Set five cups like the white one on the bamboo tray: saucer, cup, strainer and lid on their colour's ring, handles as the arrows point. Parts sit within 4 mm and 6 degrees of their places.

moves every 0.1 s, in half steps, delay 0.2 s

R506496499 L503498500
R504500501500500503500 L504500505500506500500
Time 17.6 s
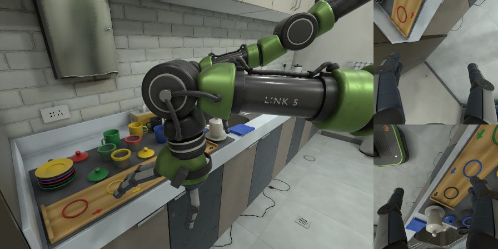C523 R521577419500600500401500517126t500425646i512574647m488574647e584490410 L484570316453588508587548485126t500575645i512426647m488426647e581508300

R504504505502502507500 L505502516500514500500
R500516513504502515500 L508506536499530502500
R499526522504504525500 L513510557498550503500
R501532533505506536500 L517512575496568505500
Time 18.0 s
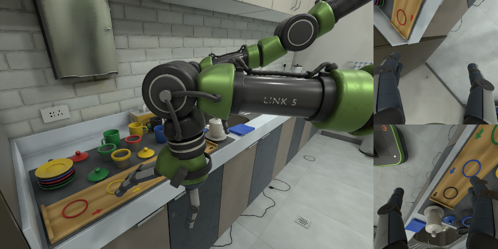C523 R520578419497600501402497517126t500425646i512574647m488574647e586493410 L484571319454588511585548479126t500575645i512426647m488426647e581507301

R508528543507510548500 L520514587496580505500
R523516549510512554500 L521514590495586506500
R545494553513514557500 L522510588497588508500
R562472554512514554500 L524508585496590509500
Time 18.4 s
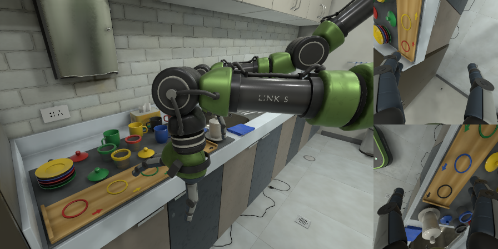C523 R519582425477597504405477521126t500425646i512574647m488574647e597505410 L486573331458587526571549449126t500575645i512426647m488426647e581507304

R575456550513514547500 L525506583496592509500
R583446546511514538500 L525506581494594511500
R584444545510516530500 L526506576493594512500
R584446545508516523500 L525506573490594513500
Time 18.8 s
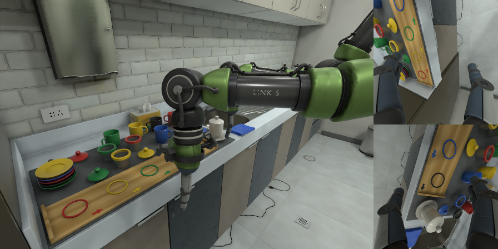C523 R529578434450586513418448525126t500425646i512574647m488574647e623523408 L490575346473586542533550420126t500575645i512426647m488426647e581506309

R583448546506516519500 L526504569489594514500
R586452549506518515500 L526502566488594516500
R586456551506518512500 L526502562488594516500
R585458553506520512500 L526502556487594518500
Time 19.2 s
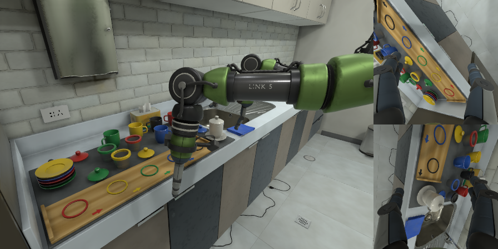C523 R544568444440577523430436531126t500425646i512574647m488574647e645530405 L495576360494588547475545414126t500575645i512426647m488426647e581503316

R584460555506520512500 L524500555486592519500
R583462556509522512500 L521502553485592521500
R583462556509522512500 L520502554482592521500
R583462556510522513500 L520502554481592523500
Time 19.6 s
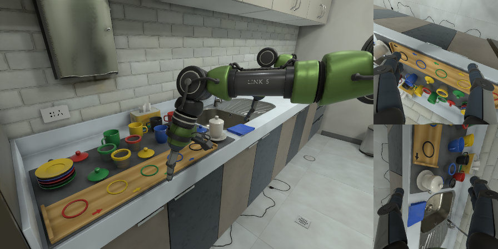C523 R556562452438572531437431536126t500425646i512574647m488574647e653532403 L498577369508591540434535434126t500575645i512426647m488426647e582502319

R582460553512524514500 L520502554481590523500
R583458549514524515500 L520502557479590525500
R582454543516522515500 L522504558478590526500
R574454538515520514500 L522504561480586527500
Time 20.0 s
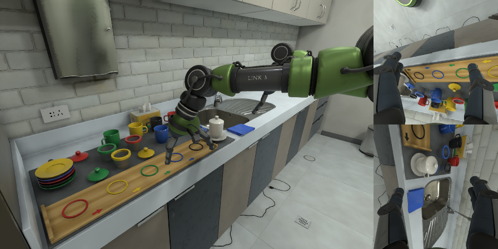C523 R572555463438564545449423539126t500425646i512574647m488574647e664532396 L501578379513597521403517481126t500575645i512426647m488426647e583500327

R561460528513516512500 L523504559481580526500
R549466521510514510500 L521502553483568523500
R538474513510510507500 L517502540487552518500
R528480509506508505500 L513502527492534511500
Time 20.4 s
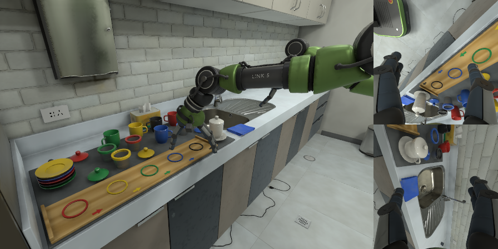C523 R582548469438556555458417538126t500425646i512574647m488574647e669532392 L504579388506600506403505523126t500575645i512426647m488426647e585499331

R518486503505504504500 L508500513495518506500
hold
hold
hold
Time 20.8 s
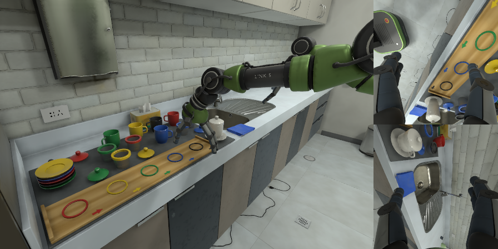C523 R586545471439552559463415537126t500425646i512574647m488574647e672531388 L506579393500600500409500542126t500575645i512426647m488426647e587498334

hold
hold
L502496497
R504498495 L504496495
L505496494
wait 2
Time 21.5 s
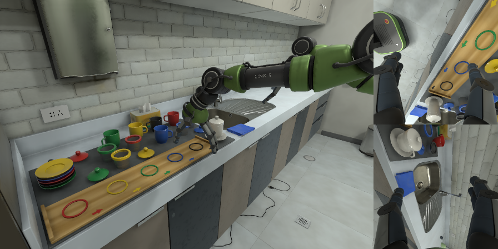C523 R586545471439552559463415536126t500425646i512574647m488574647e672531388 L506579393500600500409500541126t500575645i512426647m488426647e587499334

L502498497
hold
hold
L504498495
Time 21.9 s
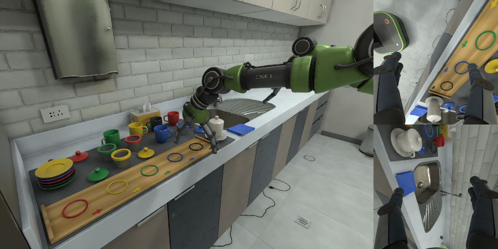C523 R587545471439552559463415536126t500425646i512574647m488574647e673531388 L506579393500600500409500541126t500575645i512426647m488426647e588500334

B501500499
L505498494
L503498492 B502501498
L504498491500498500500 B502501497
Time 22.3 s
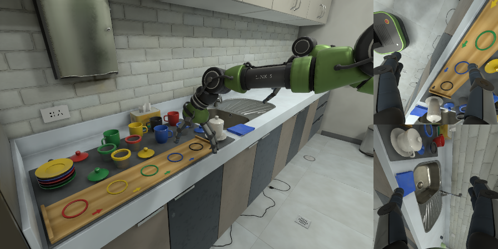C523 R587545471439552559463415536126t500425646i512574647m488574647e672531388 L506579393500600500409500542126t500575645i512426647m488426647e588500334

L504496488 B503502496
L505498486 B503502496
L508498486500498500500 B504502495
L509498484 B504501494
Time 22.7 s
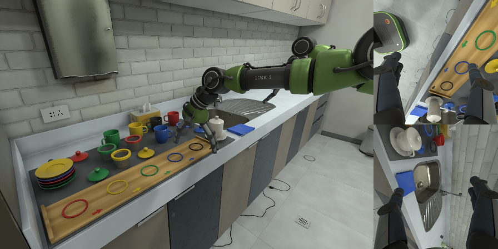C523 R587545472439552560463415537126t500425646i512574647m488574647e672531388 L506579393500600500409500542126t500575645i512426647m488426647e587501333

L510498483500496500500 B505502493
L509498482 B505502493
L510498480500496500500 B506503492
L509498477500496500500 B506503492
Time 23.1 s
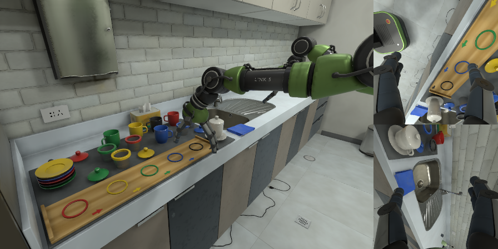C523 R587545473441552561464415538126t500425646i512574647m488574647e670531387 L506579393500600500409500542126t500575645i512426647m488426647e587505332

L512498477500494500500 B507503491
L513500472 B507503490
L515498474500494500500 B508503489
L514500471500494500500 B509504489
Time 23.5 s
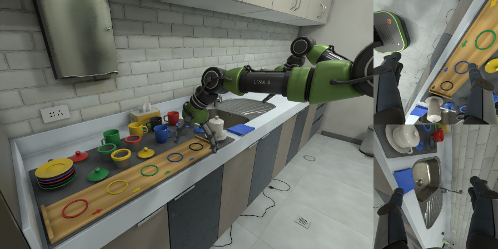C523 R588545474442552563465415539126t500425646i512574647m488574647e669531386 L506579393500600500409500542126t500575645i512426647m488426647e587509330

L514498471500494500500 B509504489
L514500468500494500500 B509504488
L515498466500494500500 B509504487
L518498466500494500500 B510504486
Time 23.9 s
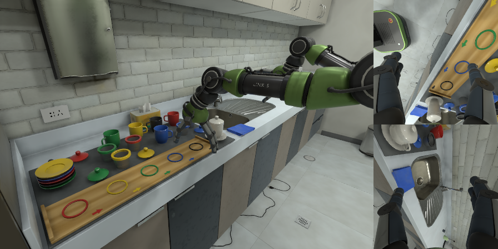C523 R588545476444552564466415540126t500425646i512574647m488574647e667531386 L506579393500600500409500542126t500575645i512426647m488426647e586512329

L518498466500494500500 B511504486
L517498463500492500500 B511505486
L517500463500492500500 B511505485
L517498460500492500500 B512505484
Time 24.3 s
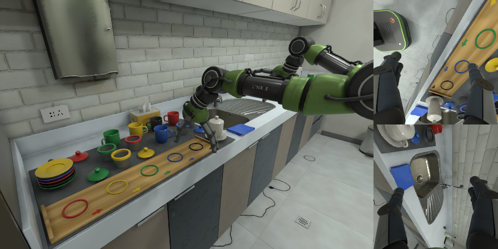C523 R589545478447552567468415541126t500425646i512574647m488574647e663531385 L506579394500600500409500542126t500575645i512426647m488426647e584517327

L520498460500492500500 B512505484
L521500458500492500500 B512505484
L521500458500492500500 B513505483
L521500455500492500500 B514506482
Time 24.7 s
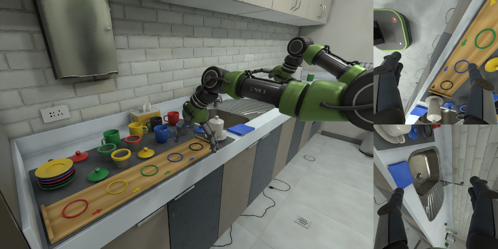C523 R591545481450552569470415543126t500425646i512574647m488574647e660531384 L506579394500600500409500542126t500575645i512426647m488426647e582521324

L521500455500492500500 B514506482
L519498454500490500500 B513506482
L522498454500490500500 B514506482
L523498452500490500500 B514506481
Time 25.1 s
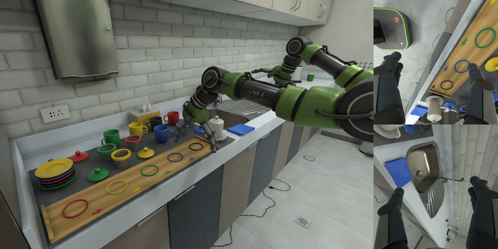C523 R592545484454552572472415544126t500425646i512574647m488574647e656531383 L506579394500600500410500543126t500575645i512426647m488426647e580524322

L523498452500490500500 B515506480
L524500451500490500500 B515506480
L524500451498490499500 B515507480
L522500449500490500500 B515507480
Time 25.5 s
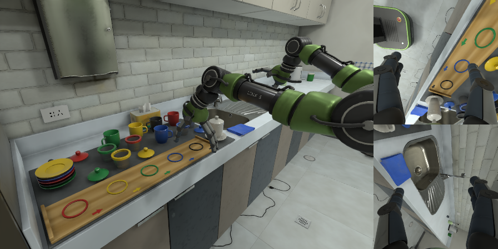C523 R594545486458552574475415546126t500425646i512574647m488574647e653531382 L506579394500600500410500543126t500575645i512426647m488426647e577526320

L522498449500490500500 B515506480
L525500446500490500500 B516506479
L525500449500490500500 B516507479
L525500449500490500500 B516507479
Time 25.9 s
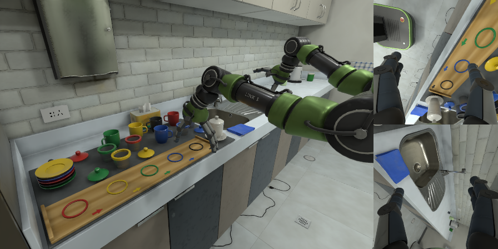C523 R596545490463552577478415547126t500425646i512574647m488574647e648531382 L506579395500600500410500543126t500575645i512426647m488426647e573530317

L524500448498490499500 B516507479
L525498446498490499500 B516507478
L525498446500488500500 B516507478
L525498446500488500500 B516507478
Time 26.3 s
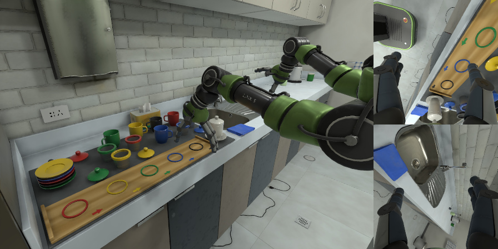C523 R598545492468552579480415548126t500425646i512574647m488574647e644531382 L506579395500600500410500543126t500575645i512426647m488426647e570531315

L525500446500488500500 B517507479
L525500446500490500500 B517507478
L525500446500490500500 B517507478
L525500446500490500500 B516507478
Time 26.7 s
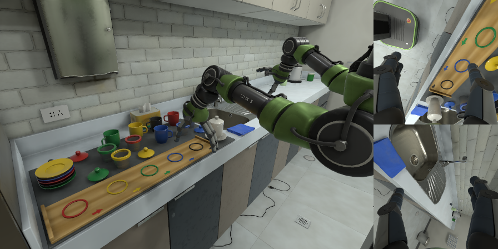C523 R601545495473552581484415550126t500425646i512574647m488574647e638531382 L506579395500600500410500543126t500575645i512426647m488426647e564532312

L526498445500488500500 B516507479
L526498445500488500500 B516507478
L528498446500490500500 B517507478
L525500446498490499500 B517506478
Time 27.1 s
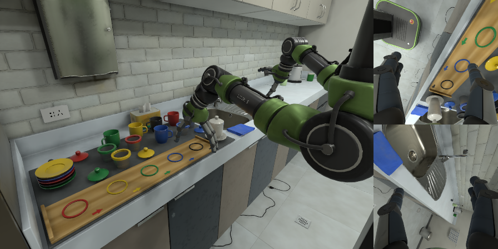C523 R604545498479552583487415551126t500425646i512574647m488574647e633531382 L506579395500600500410500543126t500575645i512426647m488426647e559532309

L524500448498490499500 B516506479
L524500448498488499500 B516507479
L525500449500490500500 B516507479
L524498448500490500500 B516507479
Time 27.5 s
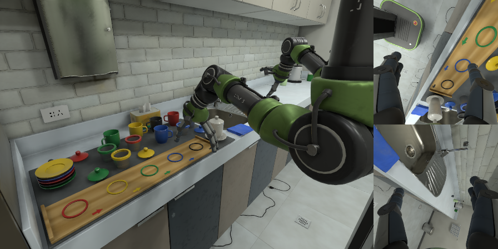C523 R607545501484552584491415551126t500425646i512574647m488574647e629531383 L506579395500600500410500543126t500575645i512426647m488426647e553531307

L524500448500490500500 B516507479
L524500448500490500500 B516507479
L524500448500490500500 B515506479
L522500449500490500500 B515506480
